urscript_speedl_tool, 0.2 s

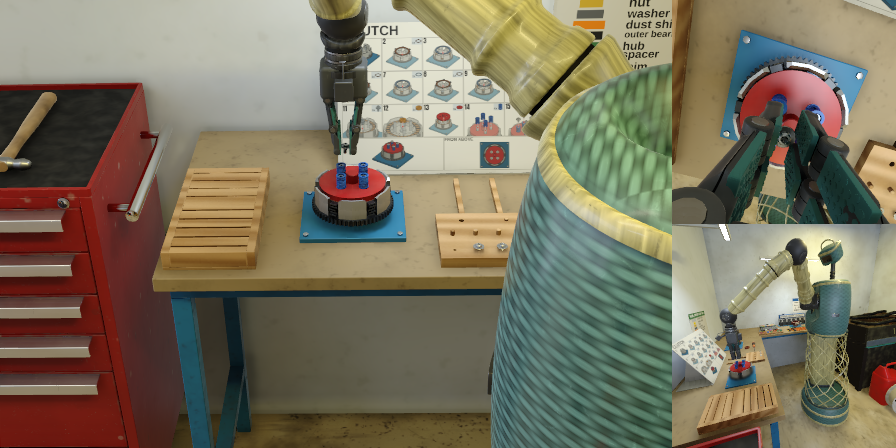R -3 739 1469, 0 100 -1, 100 0 -2, 14. Base. Camera 895, -1 53 85, 100 3 0

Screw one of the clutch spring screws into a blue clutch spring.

speedl(in_tool([0.028, -0.038, 0.075, 0.00, 0.00, 0.00]), a=5)
rq_move(255)
set_base([0.000, 0.000, 0.00])
